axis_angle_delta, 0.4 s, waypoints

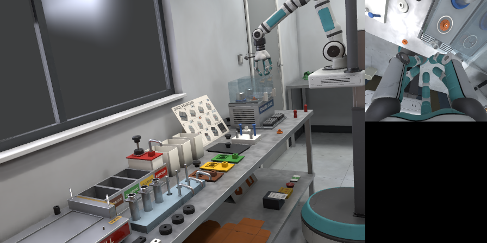R 485 32 372, -3 -5 -100, -46 -89 6, 32, tips 0 -24 146, 23 -8 146, 14 20 146, -14 19 146, -22 -8 146. Base. Camera -328 2183 616, 56 -80 -21, -83 -54 -14

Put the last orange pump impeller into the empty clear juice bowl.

position: -6.3 4.5 -7.4; rotation: 0.19 0.98 0.05 1.8; gripper: 3.2; thumb: 0.0 0.1 0.0; index: 0.0 0.0 0.0; middle: 0.0 0.0 0.0; ring: 0.0 0.0 0.0; little: 0.0 0.0 0.0
base: 0.0 0.0 0.0
